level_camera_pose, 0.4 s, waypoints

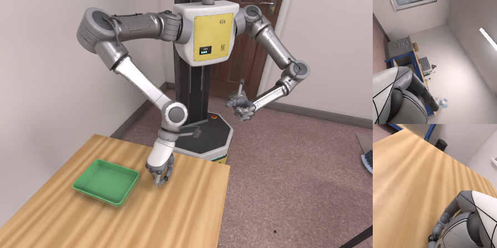R -77 565 379, 3 100 -1, -52 0 -85, 3, tips 18 38 122, 19 64 124, 7 49 68, -11 46 60. L 166 393 556, -72 -38 -58, -63 1 77, 16, tips 15 -28 134, 17 -73 136, 7 -47 80, -11 -44 71. Camera 1273, 0 64 76, 100 1 0
R481641345503600499448500415003t500500500i500500500m500500500r500500500 L542598389428462442437501577016t500500500i500500500m500500500r500500500

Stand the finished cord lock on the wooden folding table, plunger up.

R481642345503600499448500415000t499507498i501494498m500499501 Lr500500499
